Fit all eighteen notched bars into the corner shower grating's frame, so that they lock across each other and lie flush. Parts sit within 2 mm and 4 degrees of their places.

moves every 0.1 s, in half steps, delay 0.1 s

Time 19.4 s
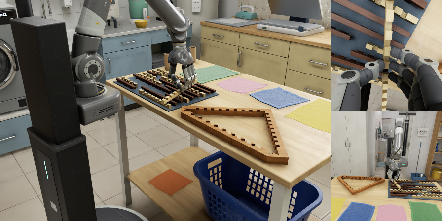C524 R514629605506600496582493443008t500484675i530515678m500515678r470515678e446495569

R590500402498568500500
R589500406498564498500
R589500404498562498500
R590500402498560500500
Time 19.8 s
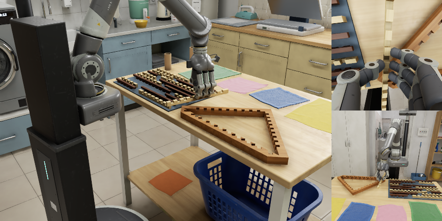C524 R536629580503600493536492407008t500484675i530515678m500515678r470515678e460500568

R587502404498554500500
R582504411500546498500
R573506420500538498500
R554512439498526498500
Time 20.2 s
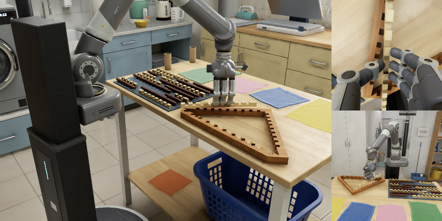C524 R555630559499600492497492400008t500484675i530515678m500515678r470515678e474508567

R534516463498514498500
R515510484
hold
hold
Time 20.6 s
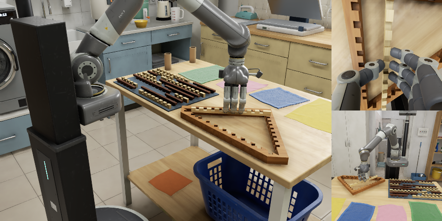C524 R561632552498600492487492401008t500484675i530515678m500515678r470515678e478512566

hold
hold
R500500500
R500502502498500500500
R500506502496500501500
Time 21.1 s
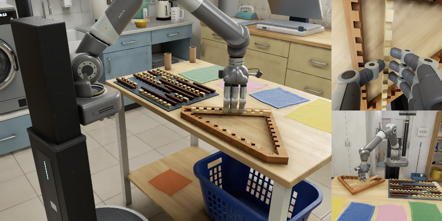C524 R561632552499600492487492401008t500484675i530515678m500515678r470515678e478511566

R498508502492500501500
R500508502492500501500e503504509
R498506502494500501500
R498506500
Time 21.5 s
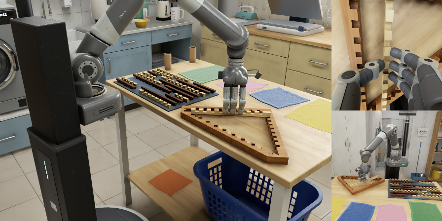C524 R561634553498599487487486402008t500484675i530515678m500515678r470515678e479513568

R498504500500500502500
R498502500
R500502500
R499502504
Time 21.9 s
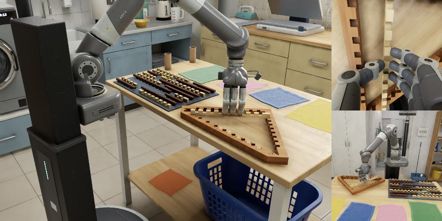C524 R561635553497599486487486402008t500484675i530515678m500515678r470515678e479513569

R501502504t500512496i500492497m500491497
R504504501
R504504499
R502502498500500498500
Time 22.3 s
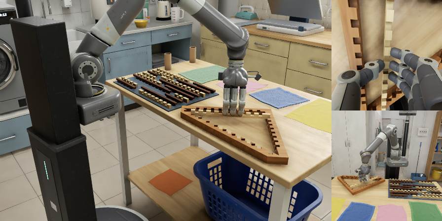C524 R561636553497599486487486402008t500484676i530515678m500515678r470515678e480514569

R500502498
hold
R498504500
R498508500
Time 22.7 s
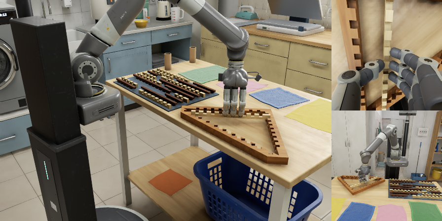C524 R561636553498599486487486402008t500483676i530514678m500514678r470515678e480514569

R498512502
R500514502
R500512502
hold
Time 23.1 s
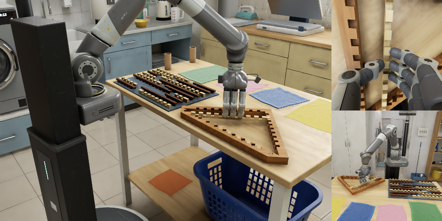C524 R561639553498599486487486402008t500483676i530514678m500515678r470515678e481514569

hold
hold
R500500500t500506498i500496499m500496499r500496499
Rt500499500i500499500m500499500r500499500
Rt500498500i500502500m500501500r500502500
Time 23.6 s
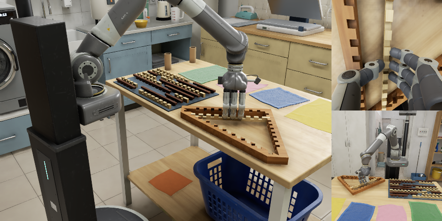C524 R561639553498599486487486402008t500483676i530514678m500515678r470515678e481515569

Rt500497500i500503500m500503500r500503500
Rt500497500i500504500m500504500r500504500
Rt500496500i500504500m500504500r500504500
hold
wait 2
